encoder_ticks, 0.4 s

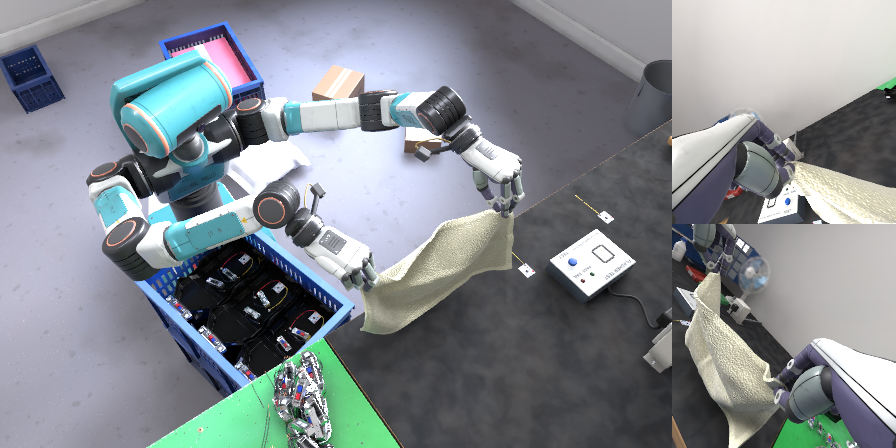R joints 139 8 -77 65 68 -65 40, 780 112 939, 35 16 -92, 85 37 38, 0, tips 16 44 119, 23 57 122, 5 56 121, -8 29 64, -17 31 56. L joints 134 47 -64 63 57 -70 27, 818 405 982, 47 3 -88, -85 -23 -47, 0, tips 17 -43 120, 24 -58 122, 6 -56 122, -8 -28 64, -17 -31 56. Torso joints 22. Camera 1191 -187 1819, -51 30 -81, 55 83 -4
3625,2136,1172,2784,2820,1310,2500,0,16,44,119,23,57,122,5,56,121,-8,29,64,-17,31,56,3577,2587,1316,2770,2701,1257,2353,0,17,-43,120,24,-58,122,6,-56,122,-8,-28,64,-17,-31,56,22

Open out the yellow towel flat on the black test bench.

3639,2171,1216,2778,2879,1356,2389,0,18,57,113,21,46,119,6,50,118,-8,29,63,-16,31,58,3593,2640,1333,2814,2777,1234,2245,0,18,-57,113,22,-47,118,6,-48,118,-8,-28,63,-17,-31,58,26
